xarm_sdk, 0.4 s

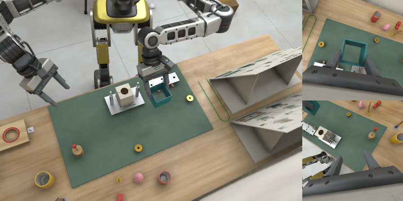R 526 -250 191, 26 45 -85, 87 -50 0, 64. L 516 94 157, 47 19 -86, 37 -93 0, 65. Base. Camera 949 -64 959, -44 14 -89, 12 99 10
right.set_servo_cartesian([526.4, -249.8, 191.1, -179.9, -31.6, 60.1])
right.set_gripper_position(492)
left.set_servo_cartesian([516.1, 94.2, 156.9, 180.0, -30.4, 21.5])
left.set_gripper_position(500)
base.move(0.0, 0.0, 0.0)

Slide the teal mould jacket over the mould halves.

right.set_servo_cartesian([526.3, -249.9, 191.1, -179.9, -31.6, 60.1])
left.set_servo_cartesian([483.0, 9.9, 188.4, 179.7, -30.0, 19.0])
left.set_gripper_position(423)
base.move(0.0, 0.1, 0.0)
